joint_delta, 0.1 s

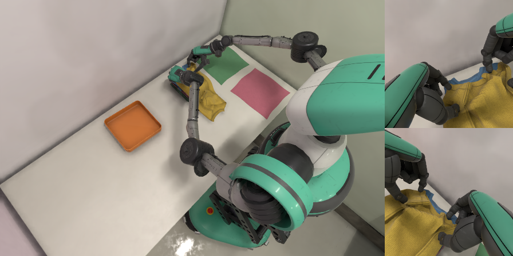R joints 83 45 -100 66 123 -26 -23, 642 -206 96, 2 30 -95, 90 41 15, 18, tips 15 24 124, 15 70 125, 7 44 74, -10 40 66, -22 40 59. L joints 54 -1 -55 62 7 -56 66, 635 -99 92, 16 -28 -95, -99 -9 -14, 18, tips 15 -24 124, 15 -70 125, 6 -44 74, -10 -41 66, -22 -39 59. Torso joints 277. Base. Camera 129 458 992, 26 -39 -88, -71 -69 10

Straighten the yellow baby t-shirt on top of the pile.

R511508496512493497512499t500500500i500500500m500500499r500500500l500500499 L501506503518504487496499t500500500i500501500m500500500r500500500l501500500 B500500500
